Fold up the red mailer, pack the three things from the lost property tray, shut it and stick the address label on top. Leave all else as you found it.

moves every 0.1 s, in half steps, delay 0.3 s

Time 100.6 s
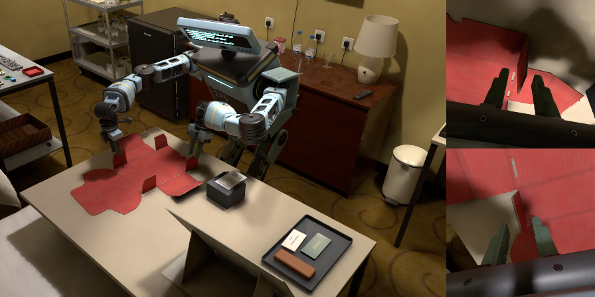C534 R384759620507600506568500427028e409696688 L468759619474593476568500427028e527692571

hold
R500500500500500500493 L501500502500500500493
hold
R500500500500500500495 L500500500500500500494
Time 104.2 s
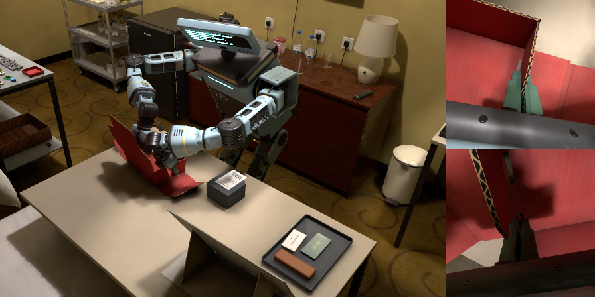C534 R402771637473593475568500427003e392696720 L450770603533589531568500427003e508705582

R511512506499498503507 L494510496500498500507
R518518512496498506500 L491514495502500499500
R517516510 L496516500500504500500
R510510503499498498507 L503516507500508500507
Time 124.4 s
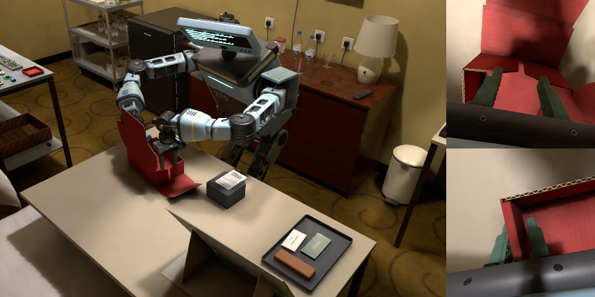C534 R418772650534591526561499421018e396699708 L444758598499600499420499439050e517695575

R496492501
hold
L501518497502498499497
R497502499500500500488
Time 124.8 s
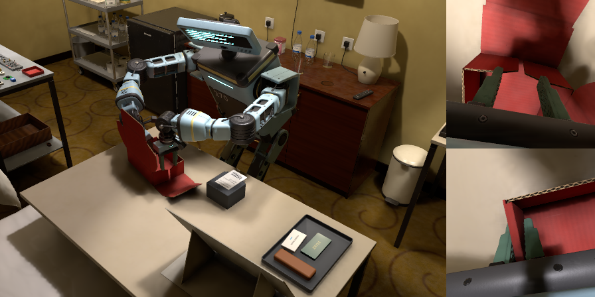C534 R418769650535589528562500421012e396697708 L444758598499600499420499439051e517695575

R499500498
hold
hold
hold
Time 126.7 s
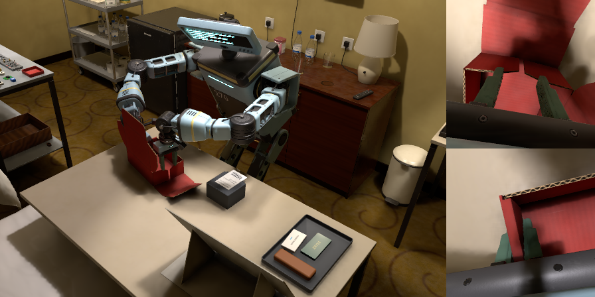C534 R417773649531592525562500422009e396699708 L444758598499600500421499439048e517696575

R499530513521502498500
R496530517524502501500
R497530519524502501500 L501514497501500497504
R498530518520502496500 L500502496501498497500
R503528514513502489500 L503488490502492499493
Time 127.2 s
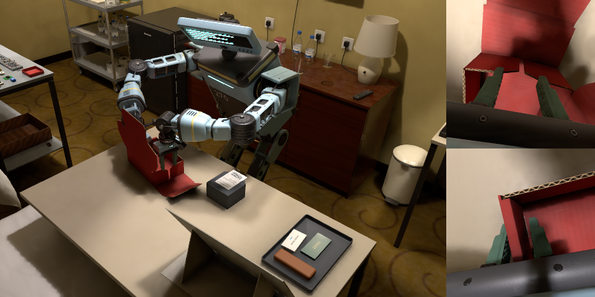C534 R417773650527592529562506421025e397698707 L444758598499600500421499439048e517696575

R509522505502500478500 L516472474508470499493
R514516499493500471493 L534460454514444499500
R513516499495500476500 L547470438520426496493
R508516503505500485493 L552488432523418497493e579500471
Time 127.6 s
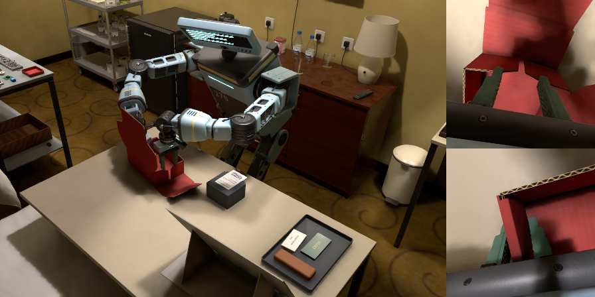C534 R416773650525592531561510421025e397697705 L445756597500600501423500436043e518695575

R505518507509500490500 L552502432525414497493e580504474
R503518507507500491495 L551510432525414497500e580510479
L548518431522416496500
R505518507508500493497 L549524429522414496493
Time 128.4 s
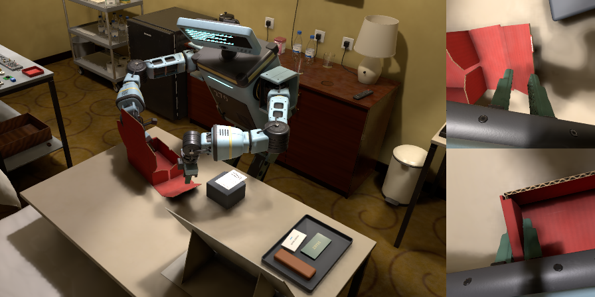C534 R417772649532591525562500421009e396699709 L466755569486595526532529410023e548697566

L494578507
L496530501500500500497
hold
hold
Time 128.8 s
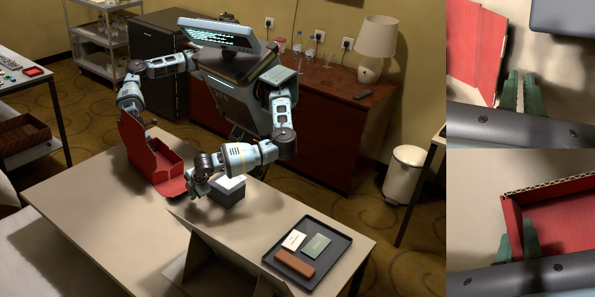C534 R417772649532591525562500421009e396699709 L470772564477593530558537427010e556704566

L498502501
hold
L483504516
L456508546500502500500
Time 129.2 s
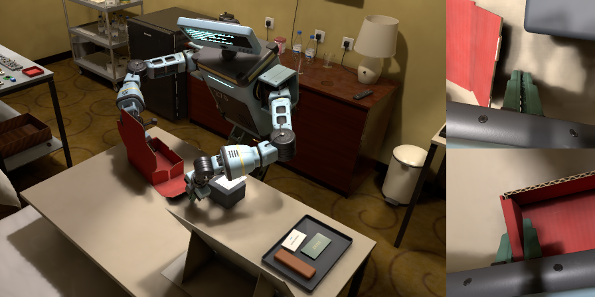C534 R417772649532591525562500421009e396699708 L470773564477593529557537427004e555706566

L442510564
L447506562
L455504559505502502509e465502503
L469494542510502504500
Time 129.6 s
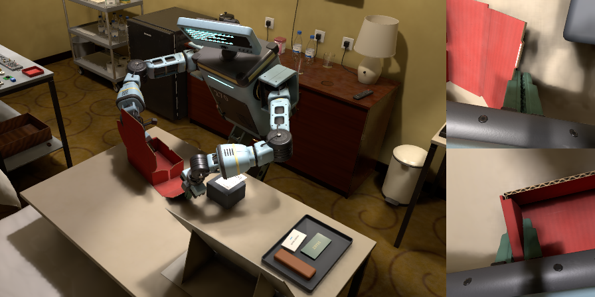C534 R417772650532591525562500421009e396699709 L464774569477593529557537426000e552707566

L484460513513500510514
L487452516515500511500
L478454532516500513521
L475456545519500514500
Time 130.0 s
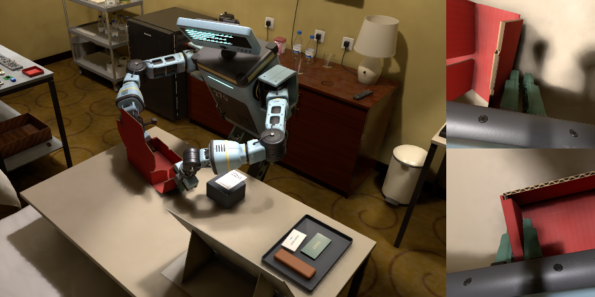C534 R417772650532591525561500421009e396699709 L457771578475591534555542428012e546707567

L469466564515502511500
L466472582509502505500e479494502
L466482587e471492503
L473496578e469496504
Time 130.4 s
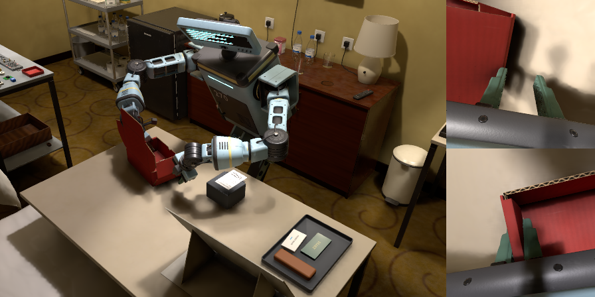C534 R417772650532591525561500421009e396699709 L453760585466583544551555434040e548707567

L484510556496504491500
R507518501 L493524537493510477500
L500530517490512465500
L505532507488512460500
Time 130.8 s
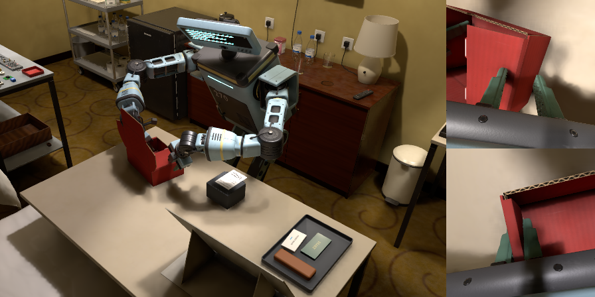C534 R417772650532591526562501421009e396699709 L447757602465582545550557435040e543705567

L506532504488510460500
L506530504488508460500
L506530504488508460500
L506528504488506460500
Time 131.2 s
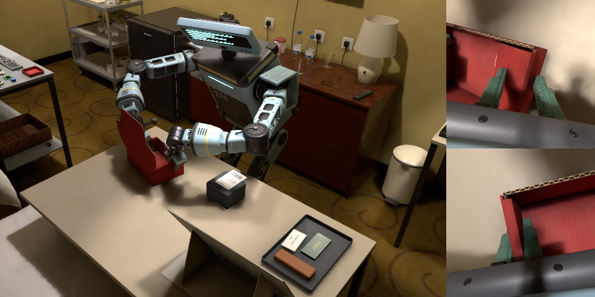C534 R417772650532591526562500421009e396699709 L448762606490591540556539427040e530703570

L507530506490504459500
L507530506490504459500e433502548
L506522500492502469484
L509508490
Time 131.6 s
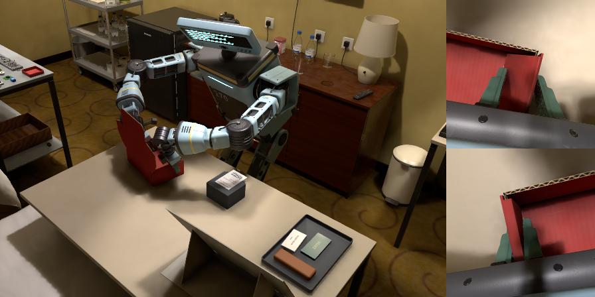C534 R417772650532591526562500421009e396699709 L449767607519593532560515422040e515702577

L511504485499500496490
L511500485503500497490
L509498486501498497490
L506498489502498499490
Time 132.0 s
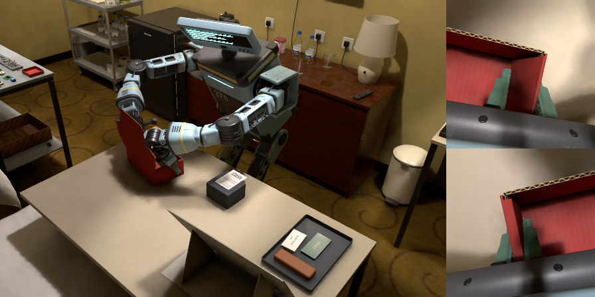C534 R417772650532591525561500421009e396699708 L451770607535590527560500420028e506703584

L505498491502498499490
L503498492501498497490
L502498495499500498492
L500500496500500500493
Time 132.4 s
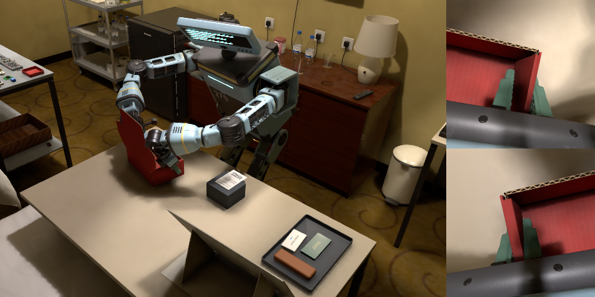C534 R417772649533591525561499421009e396699708 L452770605535589527560500420017e507702583

L499500496500500500493
L499500496500498500494
L499500498500498500494
hold
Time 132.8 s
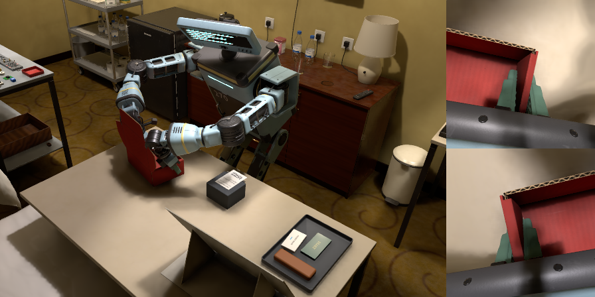C534 R417772649533591525561499421009e396699709 L452769605536589527560500420012e507702582

hold
hold
hold
hold
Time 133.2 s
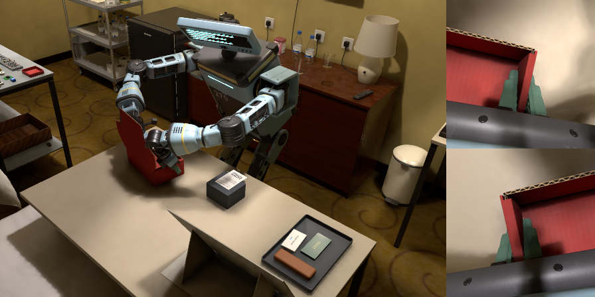C534 R417772649533591525561499421009e396699709 L453769605536589527561499421010e507702582

hold
L497502499503500501500
hold
hold
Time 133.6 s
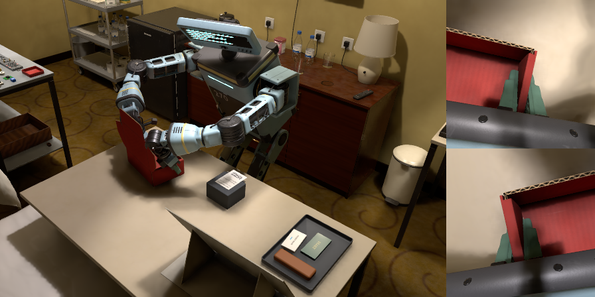C534 R417772649533591525562499421009e396699709 L453769605536589527561499420009e507702582

hold
hold
L496518500503498501506
L496536500
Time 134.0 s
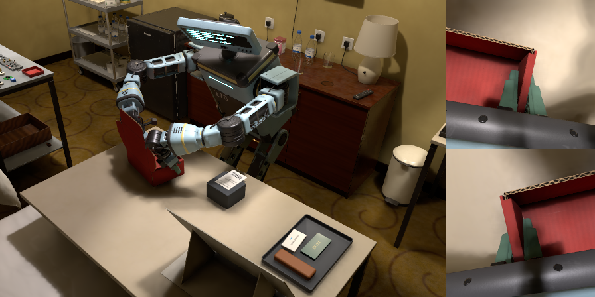C534 R417772649533591525562499421009e396699709 L453769605536589527560499420009e507702582

L496542500
L498544501
L500540504
L504534505507498491516
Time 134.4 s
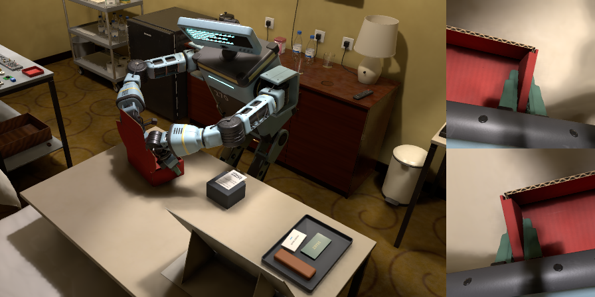C534 R417772649532591525562500421009e396699708 L452771604535590525560499420009e507703583

L507532501502498484500
L511532496498498479500
L515532494494498474500
L516530491494500474500
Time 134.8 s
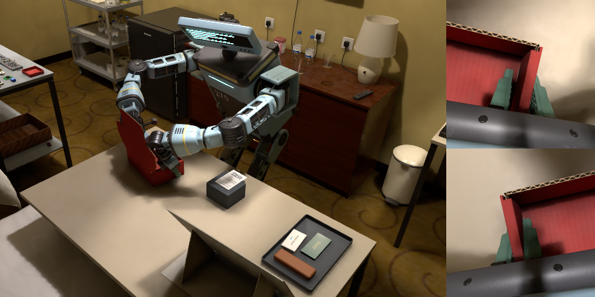C534 R417772649533591525561500421009e396699708 L451773604531592523560500420026e508704582

L515530494499500477500
hold
hold
R504512509507500491511 L506504509520500492504e499508503
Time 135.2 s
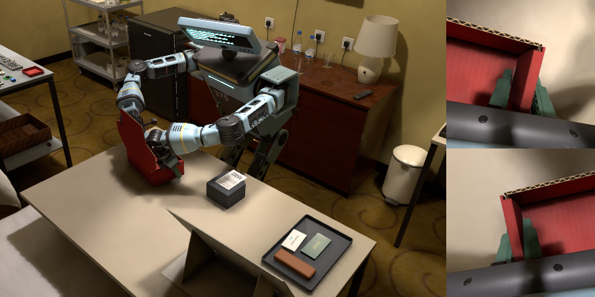C534 R417772649533591525561500421009e396699708 L452773603536592515561488422026e506703584

R504504511507502491521 L500476515529502503505e516496487
R503494512 L497434510513502516500e534466471
R502484510505502496500 L497396497488500529517e552430462
R501446504493500509500 L516394470476498531500
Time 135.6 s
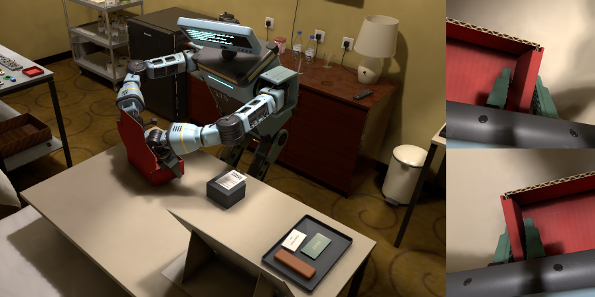C534 R418772649533591525562500421021e396699708 L452772603535592520561494421031e506702583

R495406498479502528500e485420538 L543416440479498528525
R485394506476514537500 L568452412488496518500
R478404522479530534505 L581482401494496507518
R469432536488546524500 L590498402496496501500e603496472
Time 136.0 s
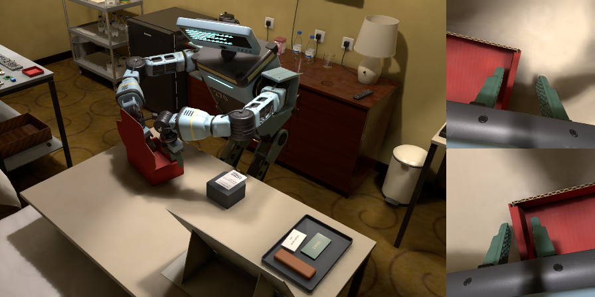C534 R417764650529593522561500421030e395696711 L454753600515598511561500421054e517690575

R461460548497558514503 L593500405498496501500e608498479
R463478553500562506500 L599504413499496503500e611504486
R463480553501562504503 L607506417498496501500e612504494
R463480553502562506500 L607504418498496501500e608506502
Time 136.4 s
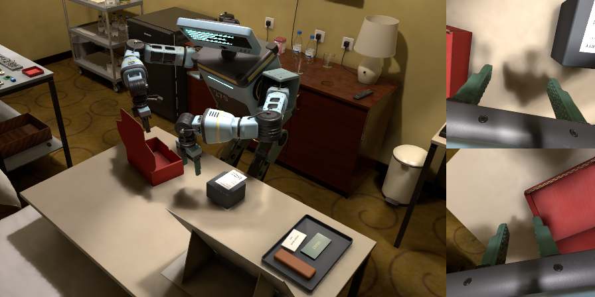C534 R412746656510599506538501408038e392679725 L472748579508599507564500423079e540686567

R461480554502562506503 L606504419496496501500e602510509
R462482556502564506500 L608506420498494501500e598510515
R462480556502564506503 L608504420498496501500e594508521
R462480556500564506500 L611506421496496501500e585512524
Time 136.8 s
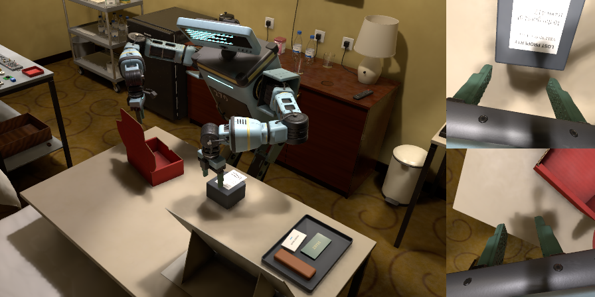C534 R404741667507600502492503400044e391676740 L494749561506600506566500425079e564687565

R461480554500562506503 L610508426496496501500e577512525
R461478554502562506500 L614510429498494501500e575510531
R464482555502560506500 L616514434498494501500e566512530
R476486537501542504500 L619514436496496501500
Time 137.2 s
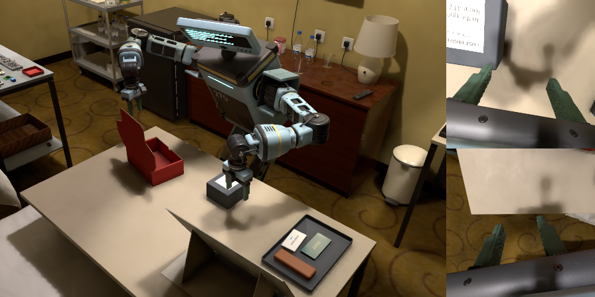C534 R396737679503600500447501415050e392675754 L517750544505600504568500427079e584690570

R491496514501518502500 L617514436497496503500
R498500501 L617514436497496503500
L619516436496496501500
L619514437496496501500
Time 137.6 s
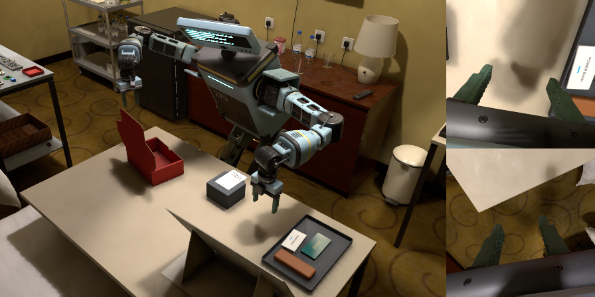C534 R390733688500600500421500439050e394675765 L542752530503600503571500429079e599692576

L617514438496496501500
L617514436496494501500
L613514438
L576510459498496501500
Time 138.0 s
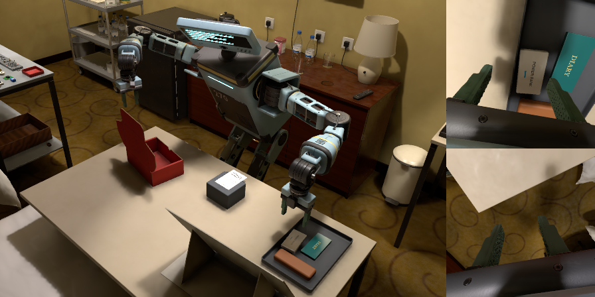C534 R390733688500600500420500439050e394675765 L568755516501600501573500431079e607694581

L528504484
hold
hold
L497500499
